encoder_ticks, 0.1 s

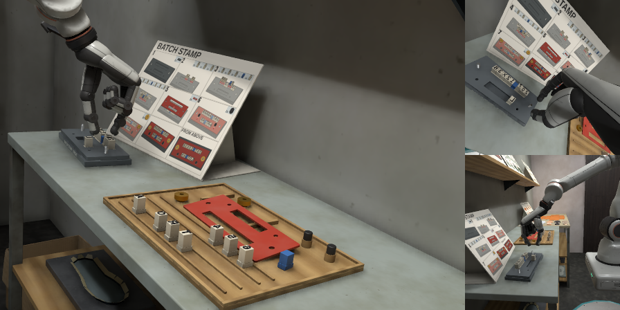R joints -9 -18 134 -24 37 9, 487 54 91, -6 -6 -100, 100 -1 -6, 9, tips 30 43 177, 30 89 178, 7 58 91, -14 53 83, -30 53 77. Torso joints 365. Base. Camera 16 -1037 388, 58 76 -27, 81 -57 12
1948,1838,3575,1772,2469,2151,9,30,43,177,30,89,178,7,58,91,-14,53,83,-30,53,77,365,0,0,2048

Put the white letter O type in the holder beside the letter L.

2087,1859,3545,1914,2490,1903,10,29,43,177,30,90,178,7,58,91,-14,54,83,-29,53,78,365,0,0,2048
